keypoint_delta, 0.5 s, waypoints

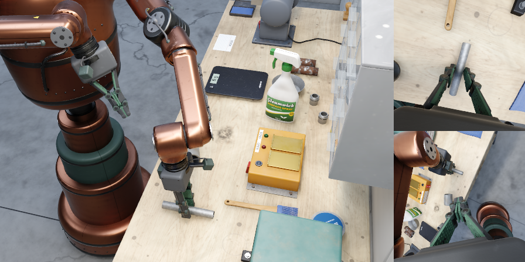R -220 730 824, 34 93 -13, -89 27 -37, 0. L -62 985 693, 11 99 -4, -26 -1 -96, 29. Camera 1011, -2 70 71, 100 4 0

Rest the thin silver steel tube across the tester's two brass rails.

R501501500504499501496501498 L500499500504501515497501487
